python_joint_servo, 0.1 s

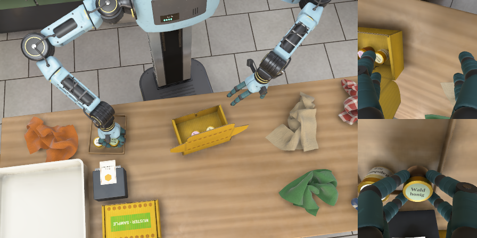R joints 66 81 -93 113 66 -61 -36, 415 -370 41, 17 -4 -98, 24 97 0, 21, tips 19 -18 131, 19 20 131, -19 22 132, -19 -21 132. L joints 72 64 -80 120 88 -75 -32, 416 178 151, 3 -27 -96, -6 96 -27, 112, tips 19 66 131, 19 -66 131, -19 -66 132, -19 66 131. Torso joints 787. Base. Camera 863 -200 1411, -32 7 -94, 27 96 -2
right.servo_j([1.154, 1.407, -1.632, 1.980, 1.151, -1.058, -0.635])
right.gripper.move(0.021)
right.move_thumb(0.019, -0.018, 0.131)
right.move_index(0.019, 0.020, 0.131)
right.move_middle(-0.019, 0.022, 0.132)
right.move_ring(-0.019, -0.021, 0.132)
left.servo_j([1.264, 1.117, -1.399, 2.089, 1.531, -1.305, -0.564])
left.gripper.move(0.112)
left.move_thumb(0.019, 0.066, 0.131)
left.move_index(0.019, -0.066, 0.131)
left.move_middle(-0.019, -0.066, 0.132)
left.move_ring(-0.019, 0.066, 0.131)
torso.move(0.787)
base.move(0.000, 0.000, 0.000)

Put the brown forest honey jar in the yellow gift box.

right.servo_j([1.153, 1.406, -1.633, 1.979, 1.151, -1.057, -0.634])
right.gripper.move(0.002)
right.move_thumb(0.018, -0.004, 0.125)
right.move_index(0.019, -0.005, 0.121)
right.move_middle(-0.019, -0.006, 0.120)
right.move_ring(-0.019, 0.007, 0.119)
left.move_ring(-0.019, 0.066, 0.132)
